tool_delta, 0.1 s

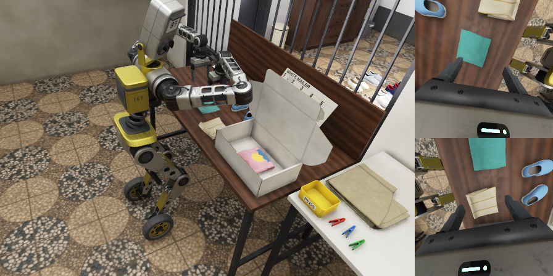R 116 831 1386, -8 99 13, 84 0 54, 90. L 32 831 1515, 8 99 -13, -84 0 -54, 90. Base. Camera 1824, 5 64 76, 100 -8 0

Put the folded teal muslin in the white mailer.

R505499509500500500489 L496501507500500500489 B500500500
